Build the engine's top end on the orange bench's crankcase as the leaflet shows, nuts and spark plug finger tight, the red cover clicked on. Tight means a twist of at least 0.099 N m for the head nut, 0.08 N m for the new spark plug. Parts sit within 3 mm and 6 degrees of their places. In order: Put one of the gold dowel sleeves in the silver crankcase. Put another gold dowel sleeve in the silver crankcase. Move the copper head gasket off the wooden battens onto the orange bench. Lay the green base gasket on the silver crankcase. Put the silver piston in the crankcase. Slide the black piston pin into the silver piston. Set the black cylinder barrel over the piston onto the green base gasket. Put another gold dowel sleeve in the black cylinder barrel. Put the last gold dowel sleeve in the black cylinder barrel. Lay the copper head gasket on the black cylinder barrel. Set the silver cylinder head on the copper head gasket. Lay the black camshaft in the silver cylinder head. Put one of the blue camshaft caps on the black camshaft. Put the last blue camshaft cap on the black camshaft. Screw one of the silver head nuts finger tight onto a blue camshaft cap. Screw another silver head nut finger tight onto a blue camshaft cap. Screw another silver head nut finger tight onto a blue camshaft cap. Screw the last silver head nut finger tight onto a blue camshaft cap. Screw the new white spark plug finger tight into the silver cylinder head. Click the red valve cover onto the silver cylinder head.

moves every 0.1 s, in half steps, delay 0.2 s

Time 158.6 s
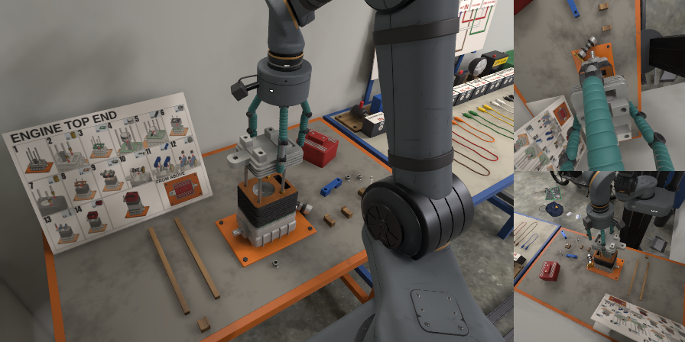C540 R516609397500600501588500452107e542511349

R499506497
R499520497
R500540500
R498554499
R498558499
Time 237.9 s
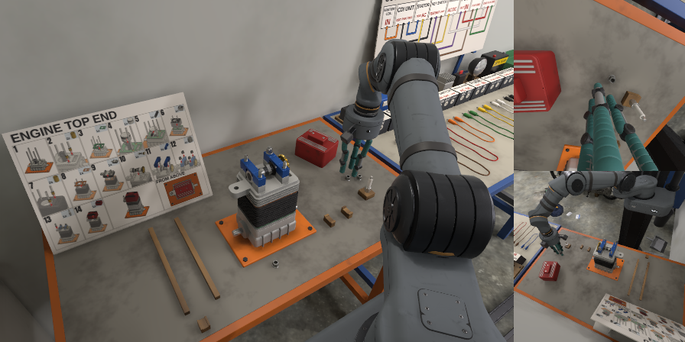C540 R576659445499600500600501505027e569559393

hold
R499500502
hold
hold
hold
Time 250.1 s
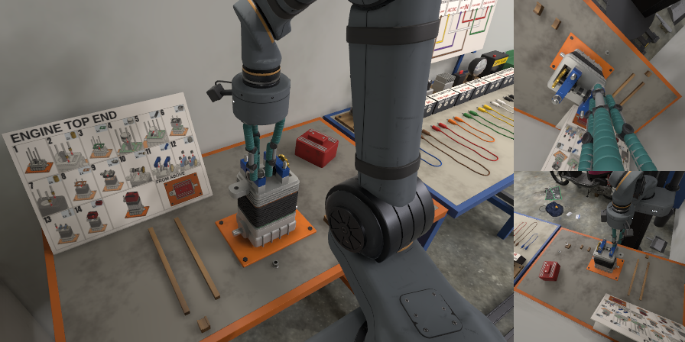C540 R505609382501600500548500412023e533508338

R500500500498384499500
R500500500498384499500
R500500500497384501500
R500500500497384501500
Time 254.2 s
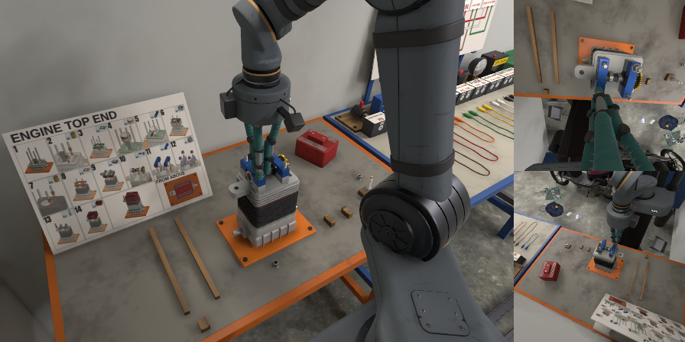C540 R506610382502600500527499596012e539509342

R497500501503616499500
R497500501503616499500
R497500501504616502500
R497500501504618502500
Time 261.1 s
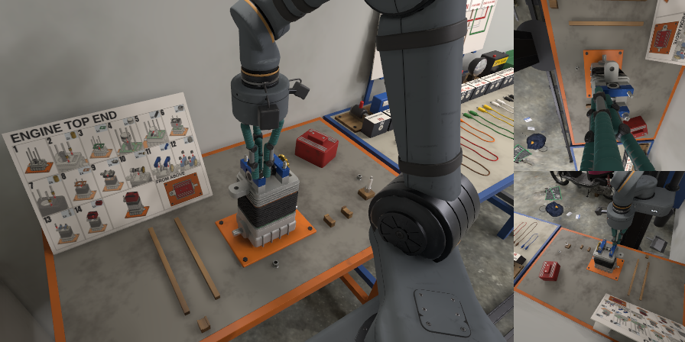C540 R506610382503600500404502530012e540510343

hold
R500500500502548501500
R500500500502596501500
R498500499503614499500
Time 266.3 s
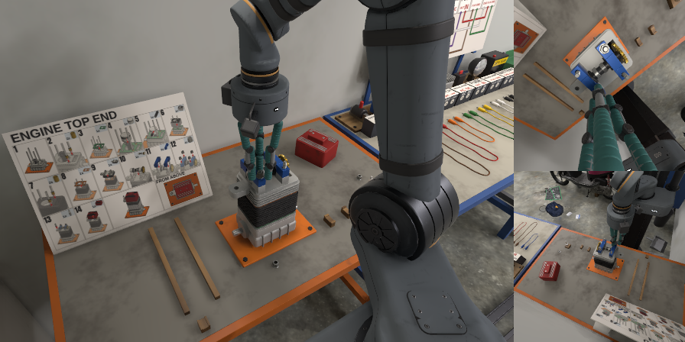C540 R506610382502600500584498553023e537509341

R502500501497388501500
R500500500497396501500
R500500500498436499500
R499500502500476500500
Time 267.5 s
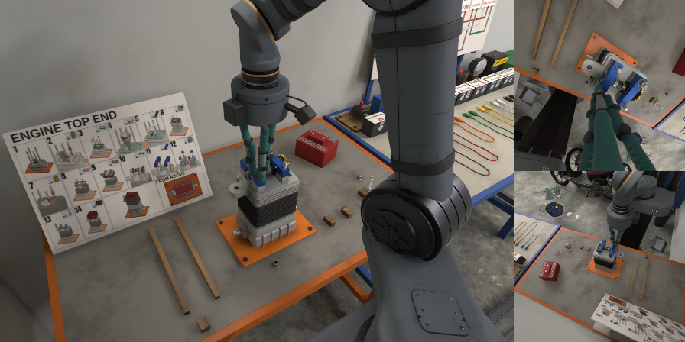C540 R506610382502600500477501597013e539510343

hold
hold
hold
hold
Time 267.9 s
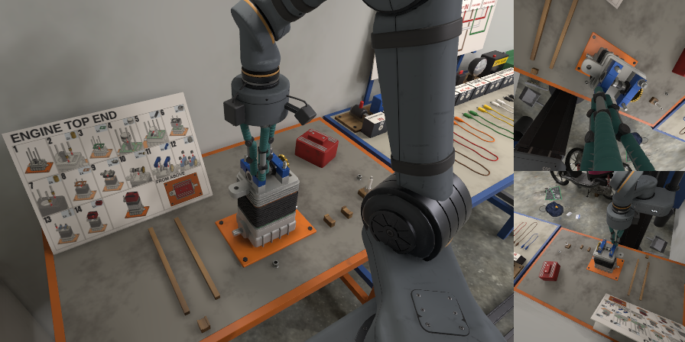C540 R506610382502600500478501597012e539510343

R498500499500548500500
R498500499502596501500
R498500499503614499500
R498500499503616499500e501500498
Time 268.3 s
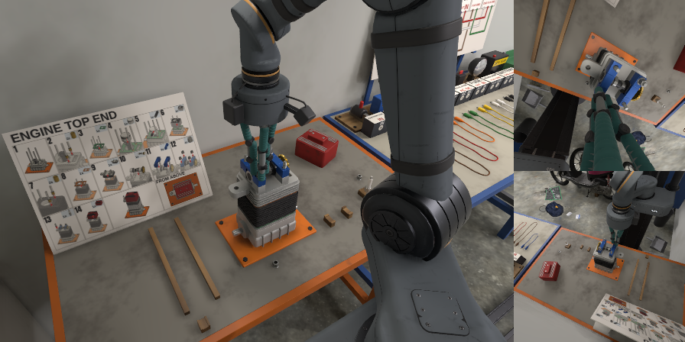C540 R506610382502600500481501598012e538510343

R498500499503616499500
R498500499503616499500
R498500499504616500500
R498500499504616500500
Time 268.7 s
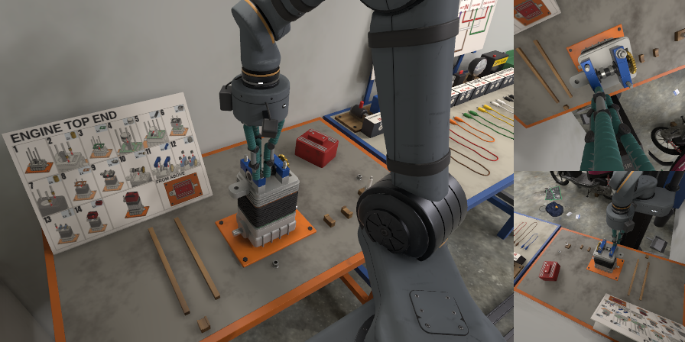C540 R506610382502600499570499572012e538510342

R498500499503616499500
R498500499503618499500
R498500499504618500500
R498500499504612500500
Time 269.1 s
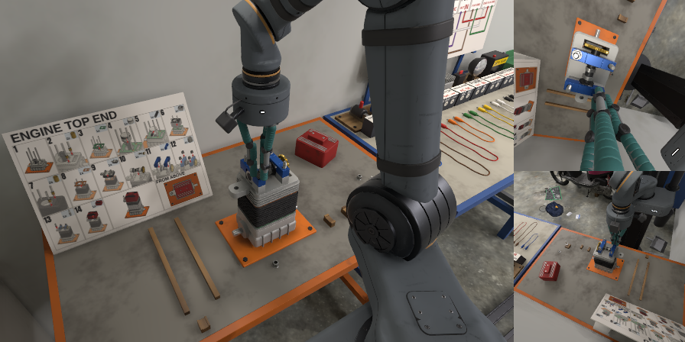C540 R506610382502600499600498493012e536509341

R498500499503590499500
R498500499503568499500
R498500499502558501500
R498500499502554501500
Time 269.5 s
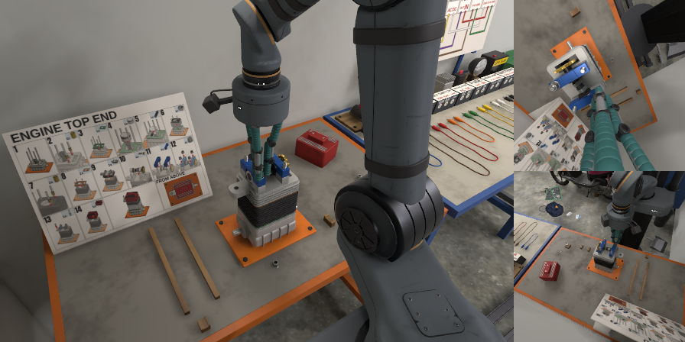C540 R506610382502600500570499428012e534508340

R498500499500542500500
R498500499501528498500
R498500499501520498500
R498500499500520500500
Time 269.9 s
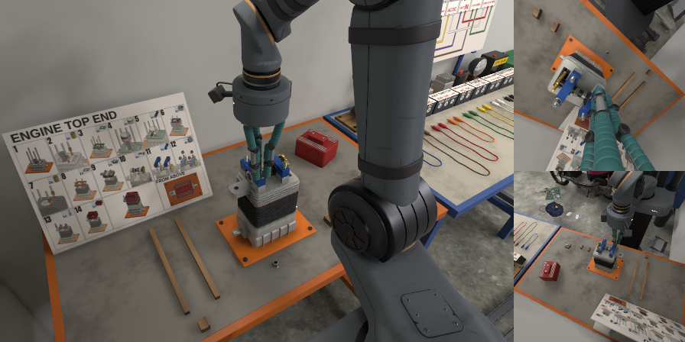C540 R506610382502600500532500405012e533508339

R498500499500520500500
R498500499500520500500
R500500500500492500500
hold
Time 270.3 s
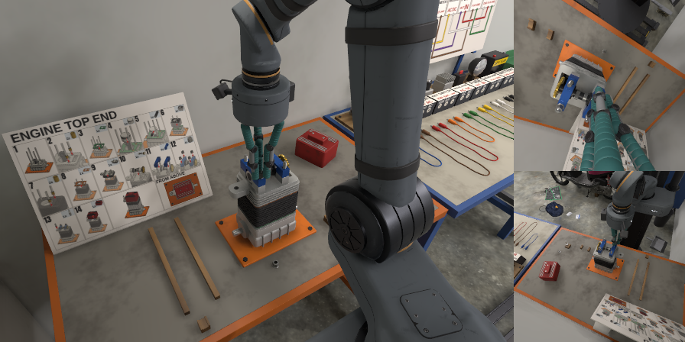C540 R506610382502600500518500402012e532508339

hold
hold
hold
R500500500500500500514
R500500500500500500510
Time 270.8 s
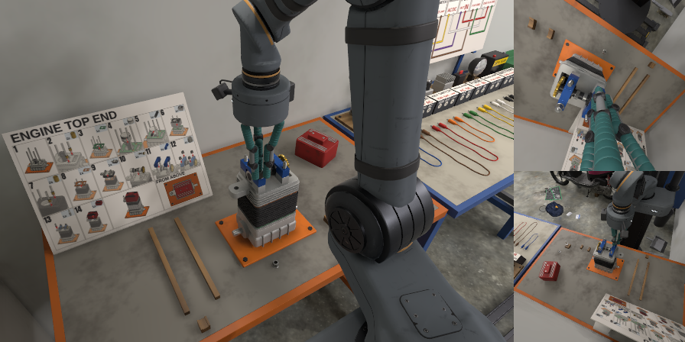C540 R506610382502600500521500402012e532508338

hold
hold
hold
hold
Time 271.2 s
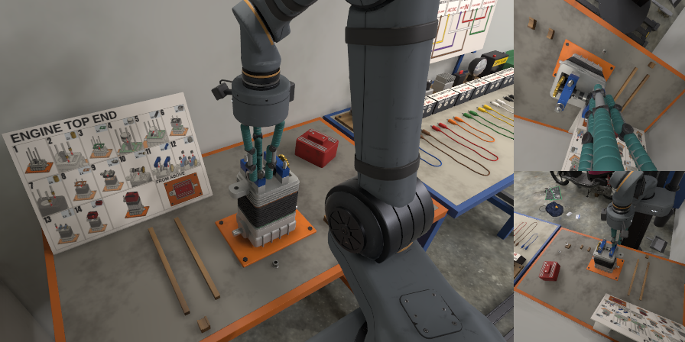C540 R506610382502600500521500402022e532508338

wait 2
R500492500500500500505
R503482503500498500500
R513466512500494500500
R528456522500488500500
R549462539500478500500
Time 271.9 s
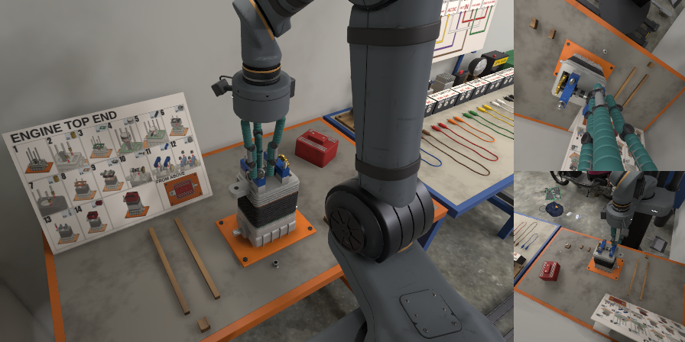C540 R506608382502600500521500402025e533508338

R566474555498468499500
R577492564498462499500
R578508567500460500500
R577524564500462500500
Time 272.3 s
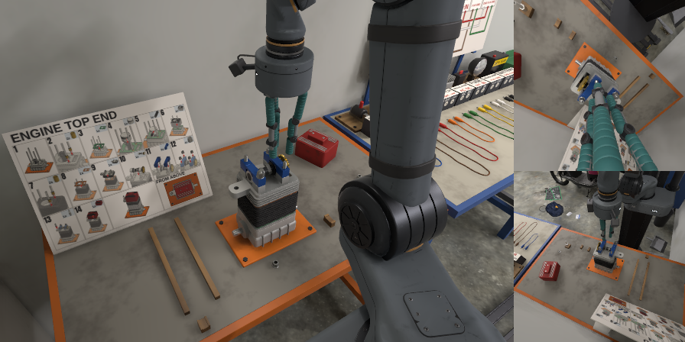C540 R518600392502600500540500408027e539508340

R573540560500464500500
R569554559500466500500
R566564555502468501500
R564568554502468501500
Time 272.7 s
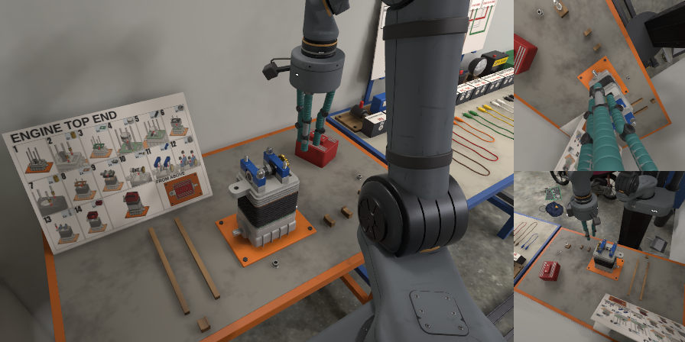C540 R534607405502600500564499423027e546511350

R564568554502468501500
R564566554502468501500
R564568554502468501500
R564568554502468501500
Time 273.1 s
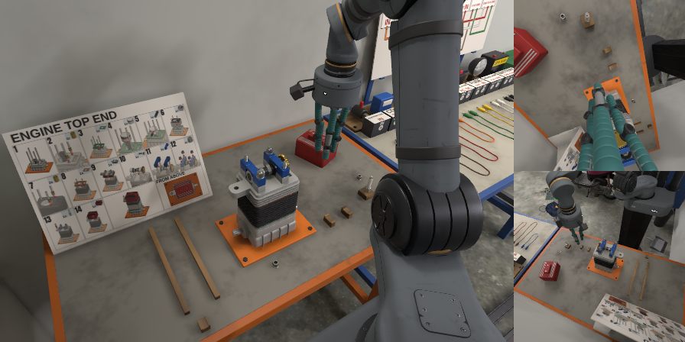C540 R548621416501600499580499440027e552518364

R564568554502468501500
R564568554502468501500
R562568554504468502500
R562568554504468502500
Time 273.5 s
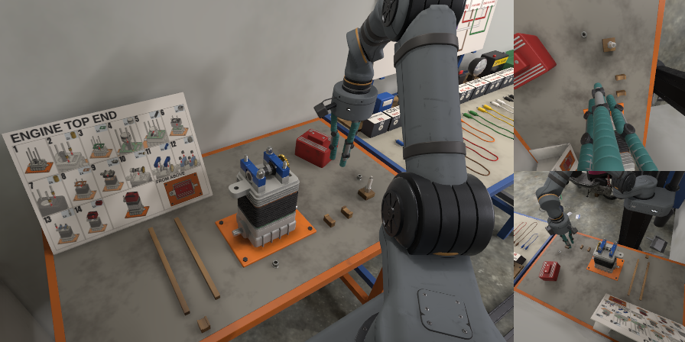C540 R561634426501600499591499459027e560529377

R564566554502468501500
R560564553502470501500
R555560551504472500500
R542546539504478500500
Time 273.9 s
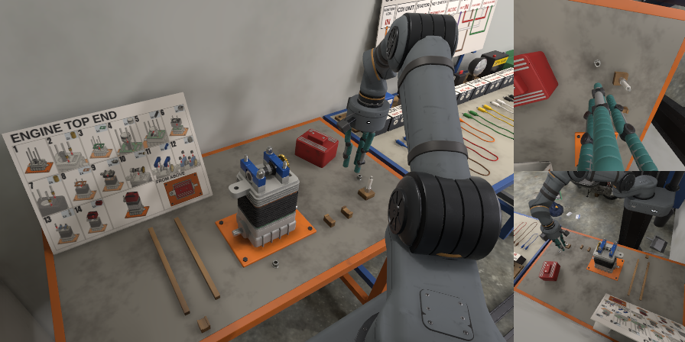C540 R575649437500600499598500482027e569546388

R528530527503486499500
R512514513
R502504505503498499500
hold
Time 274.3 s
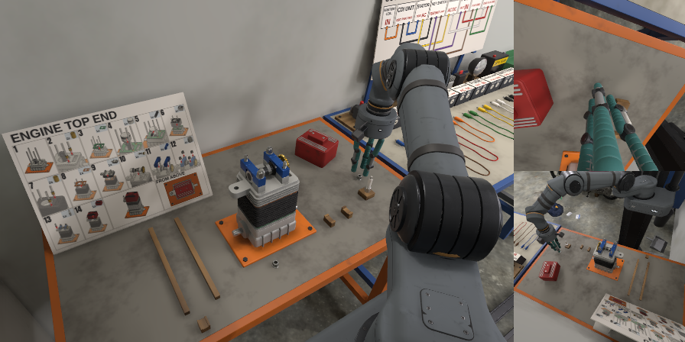C540 R585659445499600499600500498027e575562393

hold
R499500502
hold
R500502500
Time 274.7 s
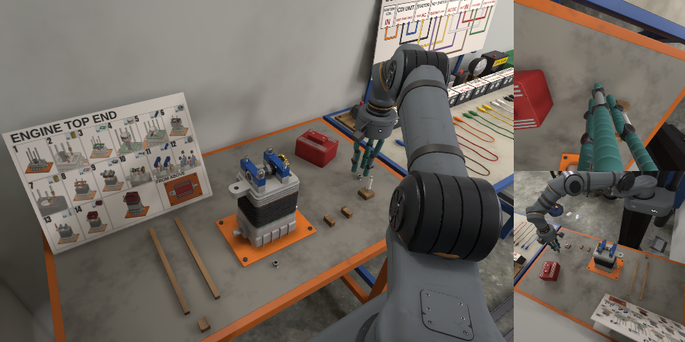C540 R585659446500600500600500499027e575562393

R500506500
R500510500
R500512500
R501512498
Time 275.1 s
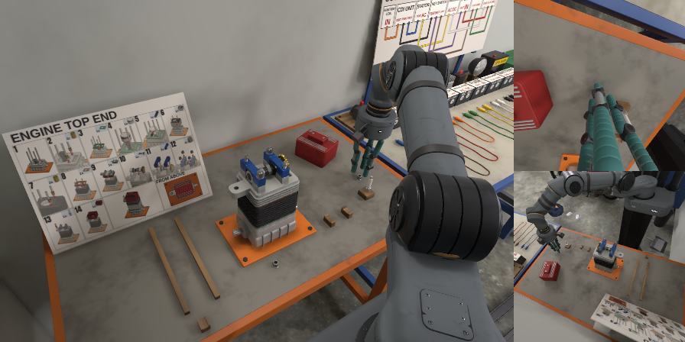C540 R585660446500600500600500499027e575563393

R501512498
R500512500
R500512500
R501510498
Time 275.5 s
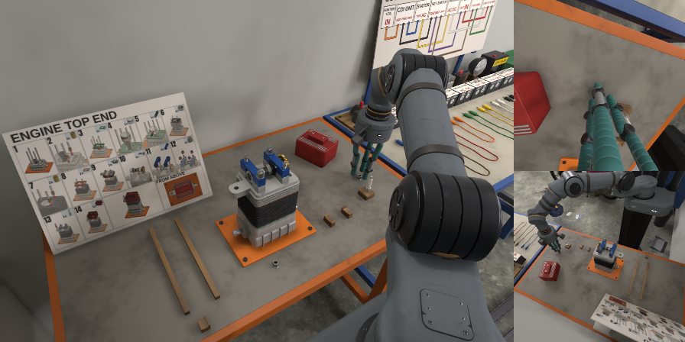C540 R585663445500600500600500499027e575564393

R501510498
R501510498
R500508500
hold
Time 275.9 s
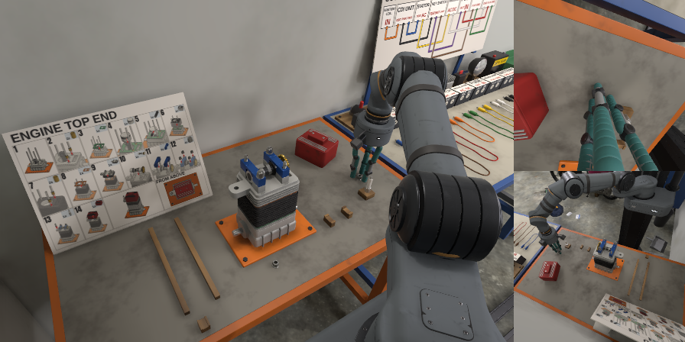C540 R585665445500600500600500499027e575565393

hold
hold
R500500500500500500473
hold
hold
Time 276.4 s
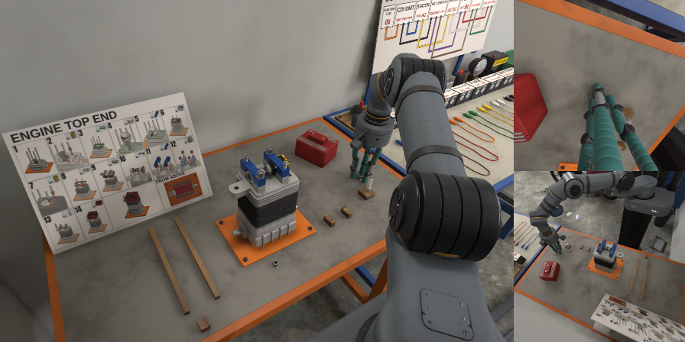C540 R585666445500600500600500499027e575566393

hold
hold
hold
hold
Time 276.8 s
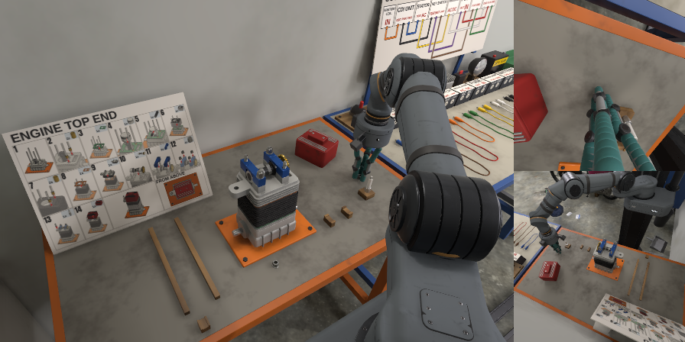C540 R585666445500600500600500499012e575566393

hold
hold
hold
R495486496500496500500
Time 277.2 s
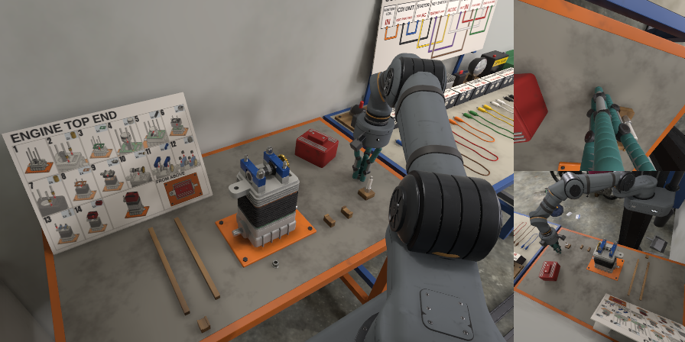C540 R585666445500600500600500499012e575566393

R488472493500488500500
R470454483500472500500
R455442473498456499500
R441434465498444499500
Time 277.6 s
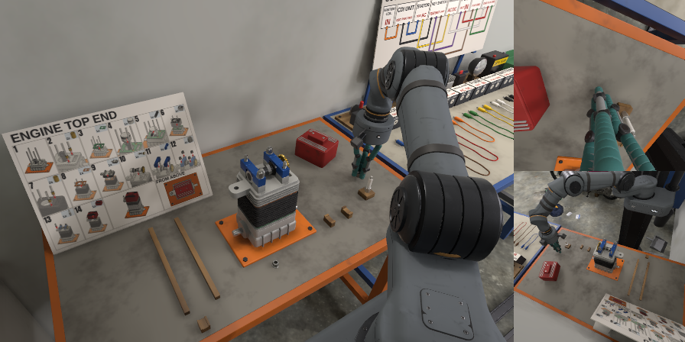C540 R583662444500600501600500505012e575562393

R434434460497436501500
R431434457497432501500e470434464
R431434458497432501500e470442462
R431434458496432500500
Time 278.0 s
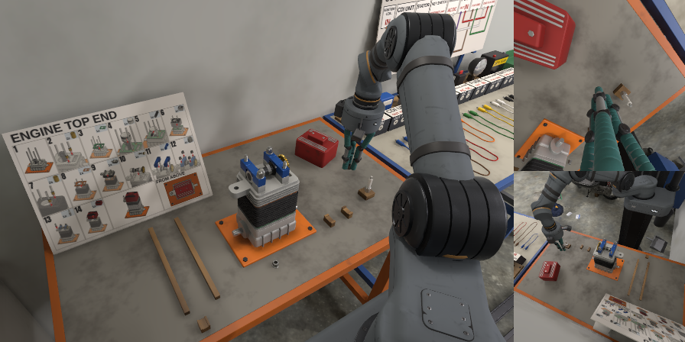C540 R570648437500600501588499547011e568545387

R431434458496432498500
R429434458498432499500
R431434458497432501500
R431434458496432500500
